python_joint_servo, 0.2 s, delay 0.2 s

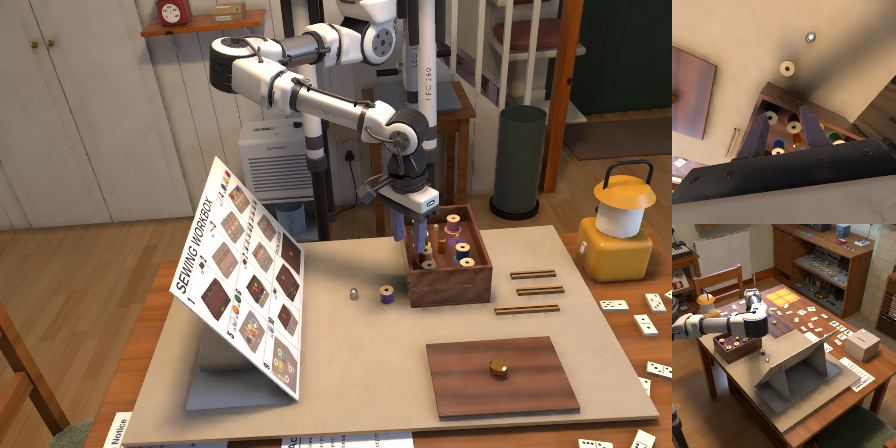R joints 52 98 -101 118 92 -76 -63, 668 44 158, 0 1 -100, -78 -62 -1, 44. Torso joints 690. Base. Camera 1531 -43 789, -83 -5 -56, 1 100 -9
arm.servo_j([0.908, 1.710, -1.762, 2.060, 1.606, -1.330, -1.106])
arm.gripper.move(0.044)
torso.move(0.690)
base.move(0.000, 0.000, 0.000)

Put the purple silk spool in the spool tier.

arm.servo_j([0.971, 1.648, -1.848, 1.993, 1.528, -1.282, -0.980])
